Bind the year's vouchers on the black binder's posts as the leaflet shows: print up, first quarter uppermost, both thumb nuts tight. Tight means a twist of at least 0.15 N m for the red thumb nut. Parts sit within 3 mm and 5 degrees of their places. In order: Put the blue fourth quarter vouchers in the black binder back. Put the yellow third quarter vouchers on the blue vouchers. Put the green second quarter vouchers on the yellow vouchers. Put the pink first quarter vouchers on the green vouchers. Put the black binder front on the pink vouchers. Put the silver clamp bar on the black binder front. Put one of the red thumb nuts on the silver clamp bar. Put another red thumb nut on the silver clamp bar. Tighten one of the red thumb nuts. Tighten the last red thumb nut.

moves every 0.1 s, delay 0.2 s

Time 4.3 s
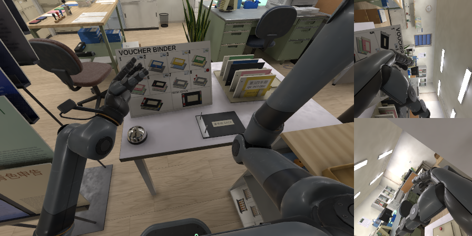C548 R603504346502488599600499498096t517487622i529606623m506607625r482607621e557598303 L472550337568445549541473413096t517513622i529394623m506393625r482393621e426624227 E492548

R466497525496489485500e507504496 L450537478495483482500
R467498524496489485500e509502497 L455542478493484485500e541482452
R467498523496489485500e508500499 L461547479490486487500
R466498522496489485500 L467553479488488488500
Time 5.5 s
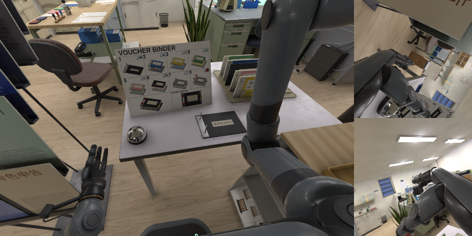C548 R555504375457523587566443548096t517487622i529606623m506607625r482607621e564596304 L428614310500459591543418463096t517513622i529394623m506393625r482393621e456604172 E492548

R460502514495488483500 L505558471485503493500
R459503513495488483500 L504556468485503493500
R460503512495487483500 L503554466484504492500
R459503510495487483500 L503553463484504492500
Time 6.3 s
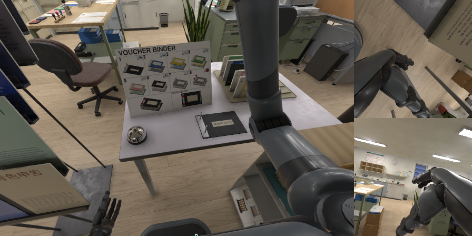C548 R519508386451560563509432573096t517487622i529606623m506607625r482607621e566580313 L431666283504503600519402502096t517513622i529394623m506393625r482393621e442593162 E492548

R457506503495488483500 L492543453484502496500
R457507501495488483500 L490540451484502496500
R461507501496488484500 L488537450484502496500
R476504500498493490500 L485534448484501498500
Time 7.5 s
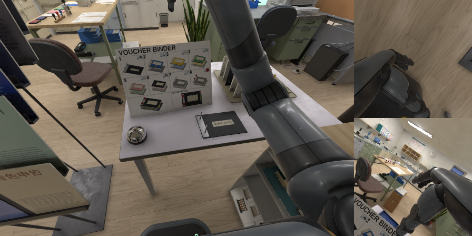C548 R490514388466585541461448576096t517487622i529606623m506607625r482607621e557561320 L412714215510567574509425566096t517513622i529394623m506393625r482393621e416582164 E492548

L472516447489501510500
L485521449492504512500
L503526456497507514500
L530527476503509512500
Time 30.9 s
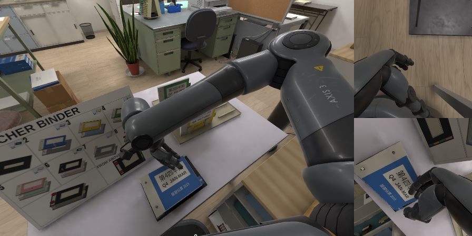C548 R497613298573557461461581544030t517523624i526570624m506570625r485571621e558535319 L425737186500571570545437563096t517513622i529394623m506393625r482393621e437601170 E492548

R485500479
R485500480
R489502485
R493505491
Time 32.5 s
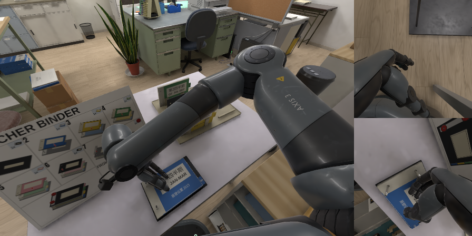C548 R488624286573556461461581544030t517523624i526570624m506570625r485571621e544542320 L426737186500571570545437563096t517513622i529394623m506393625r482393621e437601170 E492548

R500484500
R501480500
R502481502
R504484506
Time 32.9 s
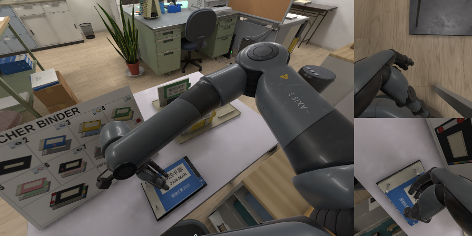C548 R488619286572557461461581544030t517523624i526570624m506570625r485571621e544541320 L426737186500571570545437563096t517513622i529394623m506393625r482393621e437601170 E492548

R509490513
R514497518e517494500
R516500520e516494499
R516500520e517496499
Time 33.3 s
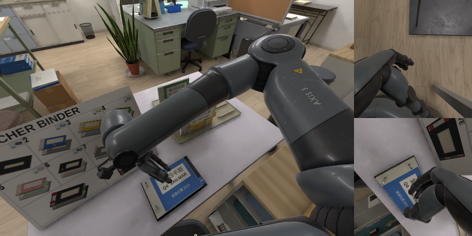C548 R491614290572557461461581544030t517523624i526570624m506570625r485571621e549537320 L426737186501571570545437563096t517513622i529394623m506393625r482393621e437601170 E492548

R515499520
R516500521
R516501521
R516500521
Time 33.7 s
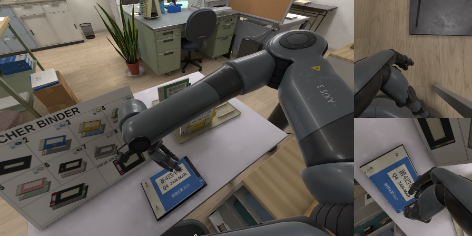C548 R497613299572557461461581544030t517523624i526570624m506570625r485571621e557535319 L426737186500571570545437563096t517513622i529394623m506393625r482393621e437601170 E492548

R515500521
R515500521
R516500521
R516500521
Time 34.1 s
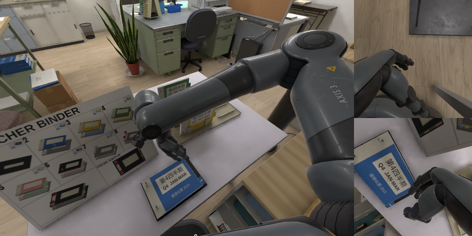C548 R505614308572557461461581544030t517523624i526570624m506570625r485571621e564535318 L426737186500571570545437563096t517513622i529394623m506393625r482393621e437601170 E492548

R516500520
R514500519
R509500512
hold
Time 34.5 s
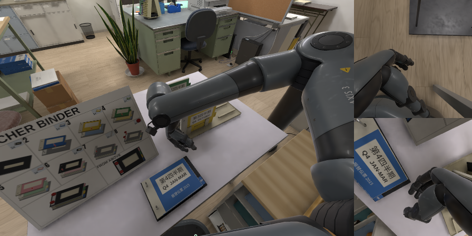C548 R512614317572557461461580544030t517523624i526570624m506570625r485571621e571535317 L425737186500571570545437563096t517513622i529394623m506393625r482393621e437601170 E492548

hold
hold
hold
R501479515504502505500t500503500i500499500m500497500r500497500
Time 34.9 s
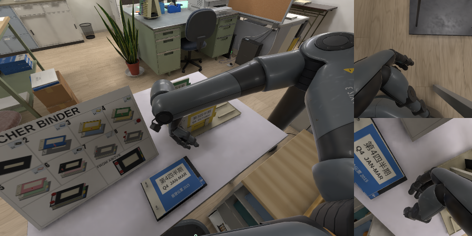C548 R513614320572557461461580545030t517523624i526570624m506570625r485571621e573535317 L426737186500571570545437563096t517513622i529394623m506393625r482393621e437601170 E492548

R503458531508503510500t500504499m500499500r500496500
R505451537511504512500t501513497i500494499m500497499e527476483
R507451539512505513500t500502500i500498500m500498500e527479481
R507453539512505515500t501507499i500497500m500498500e528485480
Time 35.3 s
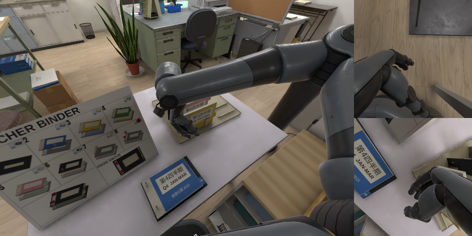C548 R514602328565567464454572552026t517526623i526569624m506569625r486567621e578531314 L426737186500571570545437563096t517513622i529394623m506393625r482393621e437601170 E492548

R509456537513505516500t501512497i500494499m500495499e529490479
R513461536515505518500t500497501i500500501m500500501e530494477
R516467535516506520500m500501501
R519478530518507522500m500502501
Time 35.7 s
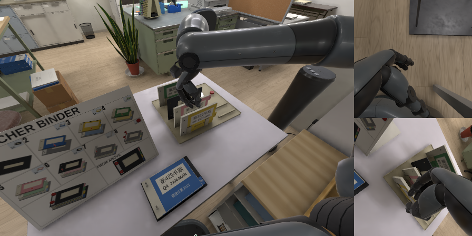C548 R517582345544586475445548568010t518537621i525563624m506565624r486567621e590524305 L426737186500571570545437563096t517513622i529394623m506393625r482393621e437601170 E492548

R522491526520507523500
R525508517520507524500
R526521509519507523500
R522527501515506519500
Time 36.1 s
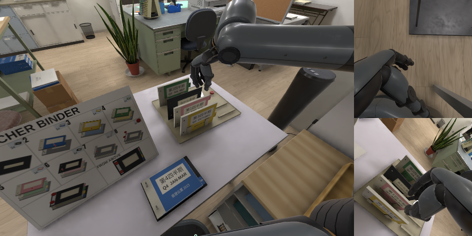C548 R525575359511599499443507582022t517528624i525566625m506566625r486567621e606525291 L426737186500571570545437563096t517513622i529394623m506393625r482393621e437601170 E492548

R516528497511504515500
R514528496510504513500
R512525496508503511500
R507516496504501506500
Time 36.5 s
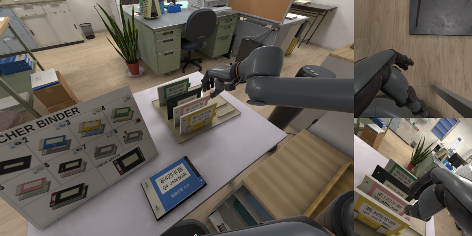C548 R533585361486597521452475584022t517527624i525566625m506566625r486567621e619531274 L425737186500571570545437563096t517513622i529394623m506393625r482393621e437601170 E492548

hold
R499501500
hold
R500502500
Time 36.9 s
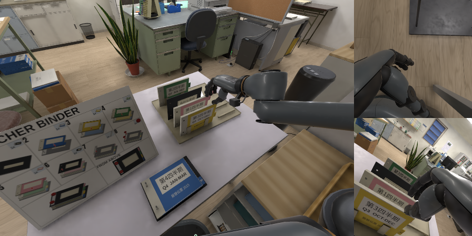C548 R536591360480594527456467583022t517527624i525566625m506566625r486567621e621533268 L425737186500571570545437563096t517513622i529394623m506393625r482393621e437601170 E492548

R502509501
R503515502501499501500
R502517502
R501516501500500500500
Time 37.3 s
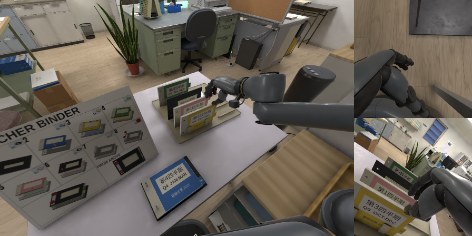C548 R536594361480594527456467583022t517527624i525566625m506566625r486567621e621533269 L426737186500571570545437563096t517513622i529394623m506393625r482393621e437601170 E492548

R500515500
R500515500
R500515500
R500513500
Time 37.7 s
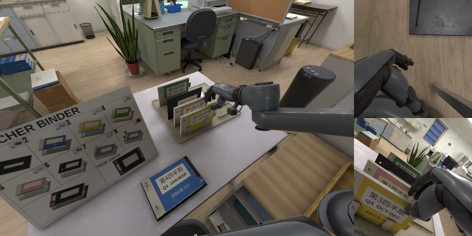C548 R537601361479594527455466583022t517527624i525566625m506566625r486567621e621536270 L426737186500571570545437563096t517513622i529394623m506393625r482393621e437601170 E492548

R500507500
hold
hold
Rt500505500i499495500m500495500r500496500
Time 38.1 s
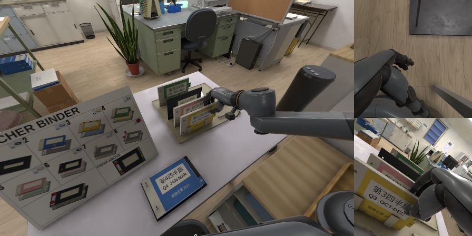C548 R537605361479594527455466583022t517527624i525566625m506566625r486567621e621539272 L426737186500571570545437563096t517513622i529394623m506393625r482393621e437601170 E492548

Rt500506500i499494500m500494500r500495500
Rt500506500i499493500r500495500
Rt500505500i499493500m500494500r500495500
Rt500505500i499493500m500494500r500495500
Rt500505500i500498499m500494500r500495500
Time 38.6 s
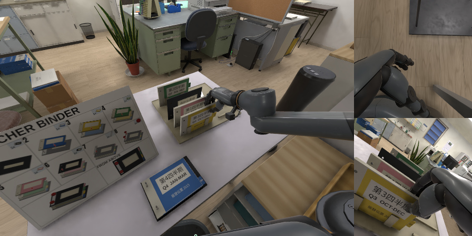C548 R537605361479594527455466583011t517533624i525560625m506561625r486562621e621539272 L425737186500571570545437563096t517513622i529394623m506393625r482393621e437601170 E492548

Rt500503499i500496498m500499499r501493500
Rt501514495i499490496m500496497r500497499
Rt503525489i499484494m500493496r500495498
Rt504530486i499482493m500492496r500494497
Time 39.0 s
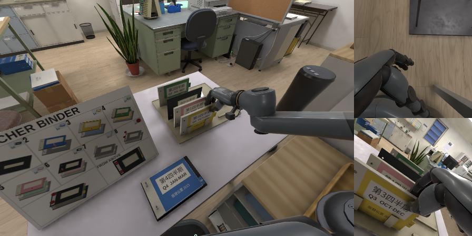C548 R537605361479594527455466583007t517534624i524557625m506558625r486558622e621539272 L426737186500571570545437563096t517513622i529394623m506393625r482393621e437601170 E492548

Rr500495498
Ri499482492m500492496
hold
Rr500494498
hold
R500497501
R500487501499500500500
R500474501498500499500
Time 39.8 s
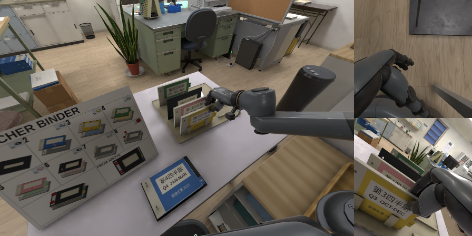C548 R537605361479594527455467583004t517536623i524556625m506557624r486558622e621539272 L426737186500571570545437563096t517513622i529394623m506393625r482393621e437601170 E492548

R500462501497501497500
R498455501495501497500
R496457499492502497500
R492466496489503496500
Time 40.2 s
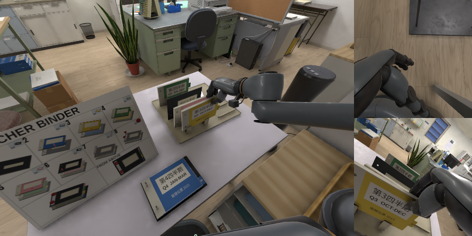C548 R537592362482595524455471584004t516536623i524556625m506557624r487557621e621534270 L425737186500571570545437563096t517513622i529394623m506393625r482393621e437601170 E492548

R486481491483505496500
R482493487478506495500
R479501484476506494500
R477505481476505493500
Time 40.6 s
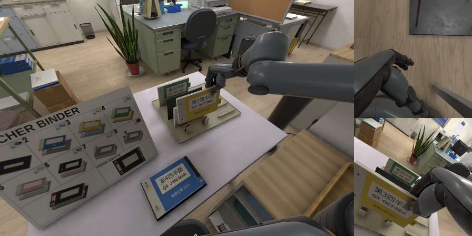C548 R532580358487599504459491591003t517536623i524556625m506556624r487555621e618530274 L425737186500571570545437563096t517513622i529394623m506393625r482393621e437601170 E492548

R477509478476504492500t505529487m500494498
R477511476476502491500
R477514474476500491500e472498533
R477517472477499491500e470499531
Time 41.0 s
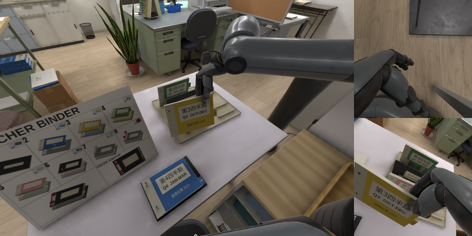C548 R523583348497595468466529590003t517536623i524556625m506555624r487555621e610528289 L425737186500571570545437563096t517513622i529394623m506393625r482393621e437601170 E492548

R477519471477497490500
R477520470477495490500
R478522469478494489500
R479523469478493489500
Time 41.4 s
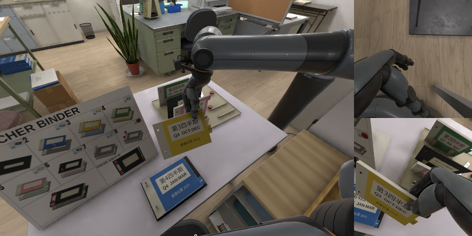C548 R513591334512577437471563572003t517536623i524556625m506555624r487554620e597529302 L425737186500571570545437563096t517513622i529394623m506393625r482393621e437601170 E492548

R479524468479491490500
R480525468480490490500
R481527468480489490500
R483524473482490491500
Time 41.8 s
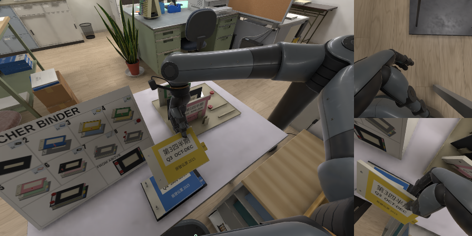C548 R504601319532549419476587544003t517536623i524556625m506555624r487554620e580535314 L426737186500571570545437563096t517513622i529394623m506393625r482393621e437601170 E492548

R491513485490494495500
R498503496497498499500m500496498
R501500499
hold
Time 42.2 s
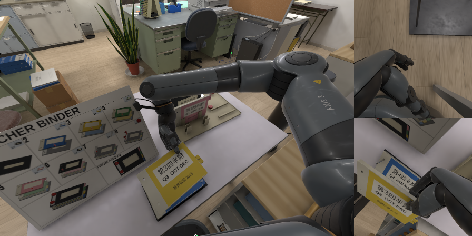C548 R499608310546528416482596522003t518536623i524556625m506555624r487553620e565544319 L426737185501571570545437563096t517513622i529394623m506393625r482393621e437601169 E492548

R500502500499501499500
R500508500495504496500e494503501
R502514499492507493500e491509502
R502515499492507492500
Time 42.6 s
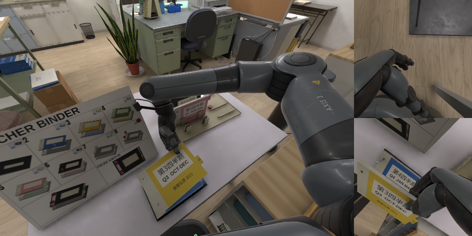C548 R499609309545526415484596521003t518536623i524556625m506555623r487553620e565545320 L426737186500571570545437563096t517513622i529394623m506393625r482393621e437601170 E492548

R501514499494505494500
R500511499497502497500
R501509499499501499500
hold
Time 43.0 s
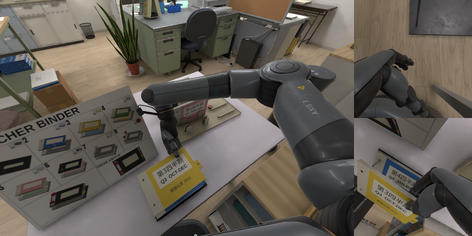C548 R499615309539513409495599512003t518536623i524556625m506555623r487553620e561549320 L426737186500571570545437563096t517513622i529394623m506393625r482393621e437601170 E492548

R500501500
hold
Rt503530486m500497499
R500500500
R500502500499499500500
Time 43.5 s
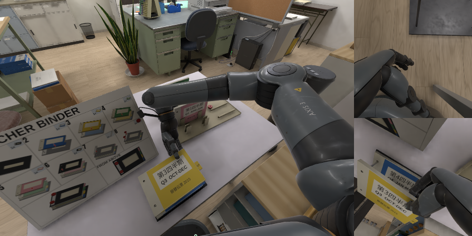C548 R499617309538512409496599512003t518536623i524556625m506555623r487553620e560551320 L426737186500571570545437563096t517513622i529394623m506393625r482393621e437601170 E492548

R500504500498499499500
R500506499
R500506500
R501507500500500501500
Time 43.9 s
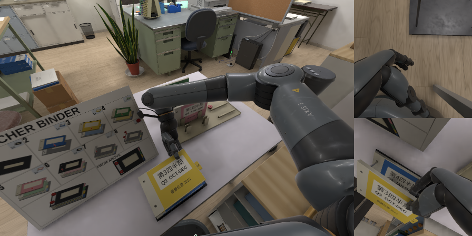C548 R499618309539511409496599511003t517536623i524556625m506555624r487554620e559552320 L425737186500571570545437563096t517513622i529394623m506393625r482393621e437601170 E492548

R501508500501500502500
R500508500
R500508500500500501500
R500508499500500501500
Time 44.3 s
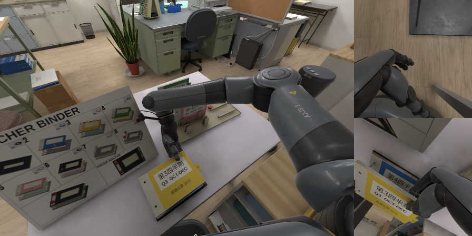C548 R499621309539512409495599511003t517536623i524556625m506556624r487554620e559554320 L425737186500571570545437563096t517513622i529394623m506393625r482393621e437601170 E492548

R500506500
R500503500
hold
hold
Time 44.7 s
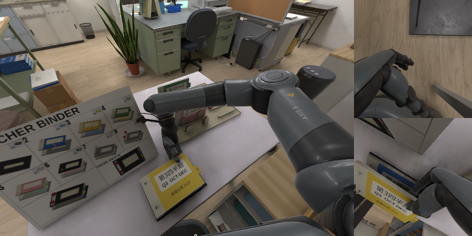C548 R499624309539513409494599511003t517536623i524556625m506556624r487554621e559556320 L425737186500571570545437563096t517513622i529394623m506393625r482393621e437601170 E492548

R500501500501500501500t504527489i499484493m500497499
R500501500502499501500t502513496i499493498m500499500r500499500
R501500499505499500500t500499500i500501500m500501500r500501500
R502500499508500500500
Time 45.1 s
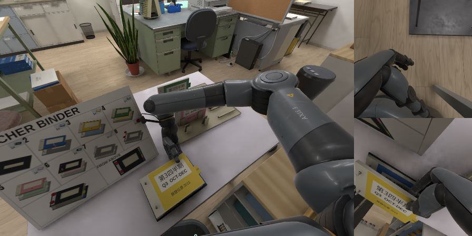C548 R499625309539514409494599512003t517536623i524556625m506556624r487554620e560556320 L426737186500571570545437563096t517513622i529394623m506393625r482393621e437601170 E492548

R504500500511500501500t499498500i500501500m500502500r500502500
R506501500515499501500t500498500i500502500m500503500r500503500
R508501500517498501500t500497500i500504500m500504500r500504500e512478498
R509500500518498501500t500491499i501510499m500512500r499507500e513477497
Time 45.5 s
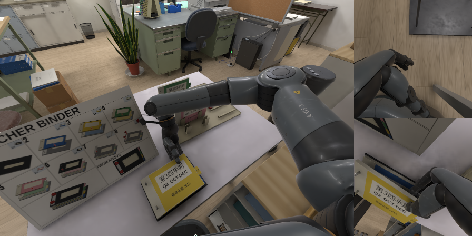C548 R500625309540525412493597524007t517534624i524558625m506557624r487556621e562552320 L426737186501571570545437563096t517513622i529394623m506393625r482393621e437601170 E492548

R511499500518499501500t500490499i501511499m500515500r499514500e515482496
R512499501516499501500t500493500m500517501
R512500503511500501500m500515501r499507500
R513500505506500500500m500514502r500501500
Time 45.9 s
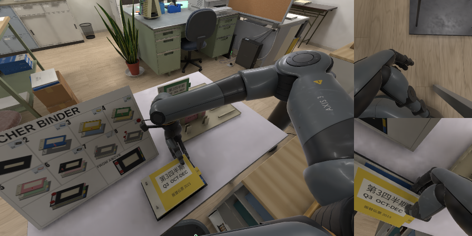C548 R504626309541548423491587549021t517527623i525566624m506562623r486564621e569543319 L426737186500571570545437563096t517513622i529394623m506393625r482393621e437601170 E492548

R513501508502500500500
R511501510i500501501m500498501
R508503513m500493500
R506503515m500492500
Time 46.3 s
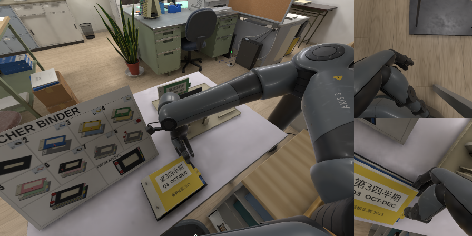C548 R509626312541557429490580559034t517523624i526569624m506578624r485571621e574540317 L426737186500571570545437563096t517513622i529394623m506393625r482393621e437601170 E492548

R503498514
R500494511
R499494506
hold
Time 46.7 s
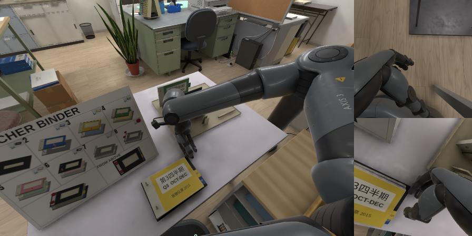C548 R512626318541557429490581558031t517523624i526570625m506571624r485570621e576540316 L426737186500571570545437563096t517513622i529394623m506393625r482393621e437601170 E492548

hold
hold
R504479510508499505500i500498500r500496500
R508458520515498510500t501508499i500494499m500498500
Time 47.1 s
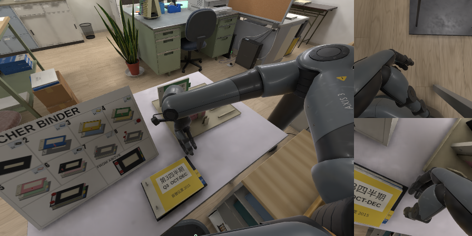C548 R512625319541557429490580559030t517523624i526570625m506570624r485570621e575540317 L426737186500571570545437563096t517513622i529394623m506393625r482393621e437601170 E492548

R509452526518497512500t500502500i500496500r500498500e535470477
R508456529518497512500t500505499i500496499r500499500e530476477
R505461535518497512500t501513497i499492498m500496499e527484478
R504466538517497513500t500501500i500499500m500499500e523490480
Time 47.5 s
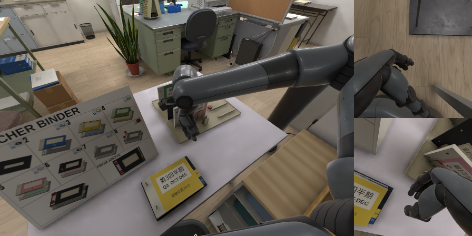C548 R514609329533577445477563574023t517527623i525566625m506569624r486567621e586531311 L425737186500571570545437563096t517513622i529394623m506393625r482393621e437601170 E492548

R503470542517498513500t500506499i500497500m500498500
R502474545518498512500t499492502i500505501m500500501
R500481547517497511500
R499486549516498511500
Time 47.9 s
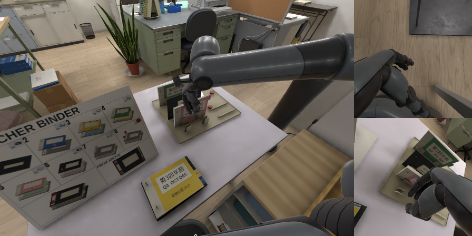C548 R516594348518593470464535586015t517533622i525562624m506567624r486567621e596526302 L425737186500571570545437563096t517513622i529394623m506393625r482393621e437601170 E492548

R498491550515498511500
R497495550515498511500e500508503
R495498551515498511500
R495501552514498510500
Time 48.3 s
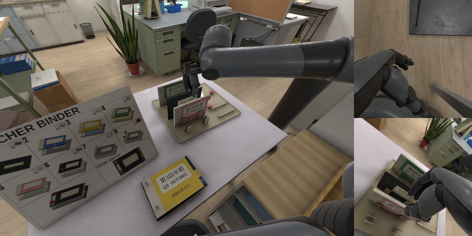C548 R515588370503600493457507590023t517527624i525566624m506567625r486567621e599529300 L425737186500571570545437563096t517513622i529394623m506393625r482393621e437601170 E492548

R494504553513498510500
R494506553513498509500
R493508552513499509500e484520516
R493509548512499508500
